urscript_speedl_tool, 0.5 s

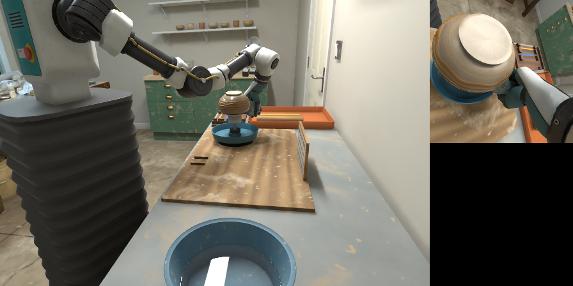R 154 299 1087, 19 97 -17, -59 25 77, 0, tips 15 47 121, 23 58 125, 4 57 125, -12 53 121, -27 55 109. Base. Camera 412, -2 36 93, 100 5 0

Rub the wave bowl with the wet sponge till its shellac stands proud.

speedl(in_tool([-0.005, 0.046, -0.018, 0.00, -0.06, -0.21]), a=5)
rq_move(255)
set_thumb([0.000, 0.000, 0.000])
set_index([0.000, 0.000, 0.000])
set_middle([0.000, 0.000, 0.000])
set_ring([0.000, 0.000, 0.000])
set_little([0.000, 0.000, 0.000])
set_base([0.000, 0.000, 0.000])
